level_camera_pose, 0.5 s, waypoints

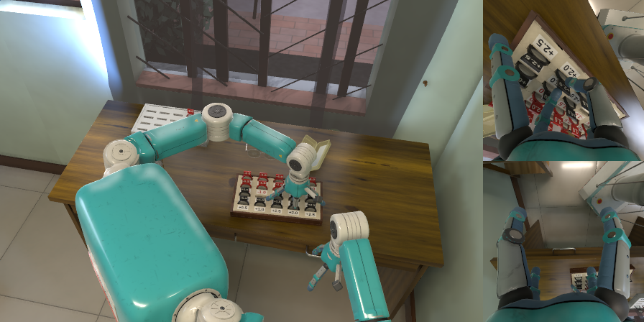R 239 1016 519, 0 100 0, -53 0 85, 126, tips 0 -73 123, 72 0 123, 0 72 123, -72 0 123. L 177 1134 832, 0 100 0, -12 0 -99, 12, tips 0 13 123, 90 0 114, 0 -13 123, -87 0 116. Base. Camera 1197, 0 75 67, 100 0 0
R560754380500600500447500585126t500500500i500500500m500500500r500500500 L544784458500600500488500401012t500500500i500500500m500500500r500500500 B500500500

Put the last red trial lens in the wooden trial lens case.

L542775460500600500488500401017t500503500i506500495m500497500r491500492
